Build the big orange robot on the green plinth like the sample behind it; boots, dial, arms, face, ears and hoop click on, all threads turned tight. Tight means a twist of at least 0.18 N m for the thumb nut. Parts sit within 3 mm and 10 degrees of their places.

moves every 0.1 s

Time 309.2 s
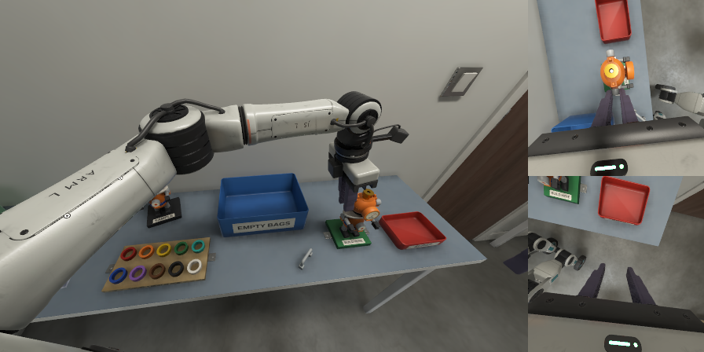C540 R630592290500600500598500518051e635527215 L557596332523597503513500401017e469533311 E513540

hold
hold
hold
R496497501500499500500 L496496501
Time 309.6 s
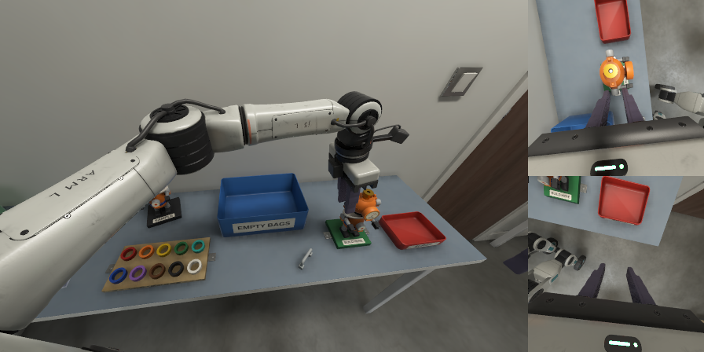C540 R630592290500600500598500518051e635527215 L557596332523597503513500401029e469533311 E513540

R489490502500497500500 L489488501501500500500
R473490506500495500500 L472485500501500501500
R454498510500491500500 L451491499500500503500
R441505513500488500500 L437497499499500504500
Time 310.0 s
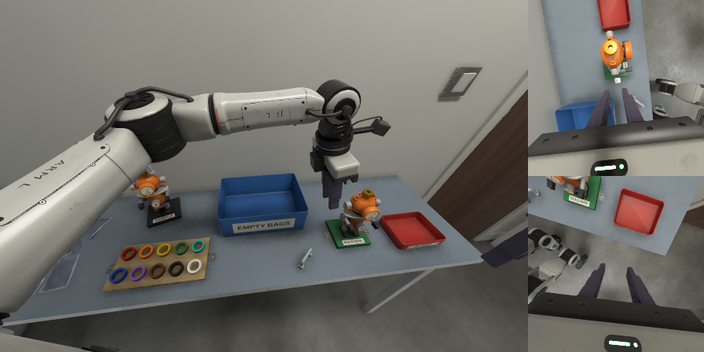C540 R615589294500600500596500529051e634525220 L542591332521598504513501401029e457530314 E513540

R437508514500488500500e492484530 L431500499498500505500
R435509514500488501500e489483535 L430500498498500506511
R435510513500487501500e485485540 L429501498499500506500
R435511513500487501528e481487543 L429501499499500506500e444496493
